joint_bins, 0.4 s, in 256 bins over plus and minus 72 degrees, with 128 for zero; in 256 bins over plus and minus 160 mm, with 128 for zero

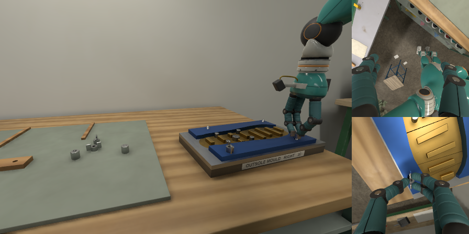R joints 20 131 -59 108 130 -41 28, 234 -599 911, 1 -1 -100, 68 -73 1, 3, tips 0 -10 144, 12 10 146, -12 10 145. L joints 170 87 -118 93 -48 116 -52, 327 330 1317, 0 0 -100, 0 -100 0, 126, tips 0 75 145, 12 -74 147, -12 -74 147. Torso joints 470. Base. Head -46 16. Camera 173 -67 1067, 67 -69 -28, -72 -70 0

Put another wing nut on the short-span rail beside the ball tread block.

129 131 128 128 131 126 126 238 128 78 131 128 174 131 128 175 131 128 128 128 128 128 128 128 255 128 128 128 128 128 128 128 128 128 128 128 128 128 128 128
